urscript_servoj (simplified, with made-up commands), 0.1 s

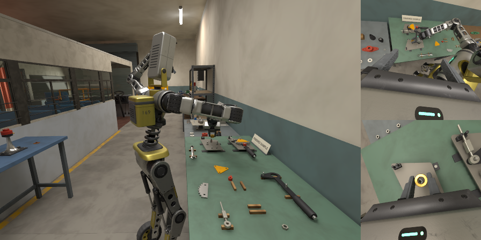R joints 76 33 -96 107 -124 53 35, 461 -15 87, 35 40 -85, 75 -66 0, 31. L joints 17 113 43 105 -27 89 0, 257 236 572, 37 -61 -70, -77 -62 14, 110. Torso joints 468. Base. Camera -369 -999 495, 48 85 -22, 87 -49 -2
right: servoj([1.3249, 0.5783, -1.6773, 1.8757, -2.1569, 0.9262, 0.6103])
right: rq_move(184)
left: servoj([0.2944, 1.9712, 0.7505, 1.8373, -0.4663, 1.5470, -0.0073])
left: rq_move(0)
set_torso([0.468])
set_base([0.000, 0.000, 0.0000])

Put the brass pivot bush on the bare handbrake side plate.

right: servoj([1.3118, 0.5730, -1.6908, 1.8883, -2.1912, 0.9233, 0.6412])
right: rq_move(254)
left: servoj([0.2941, 1.9723, 0.7508, 1.8362, -0.4657, 1.5472, -0.0075])
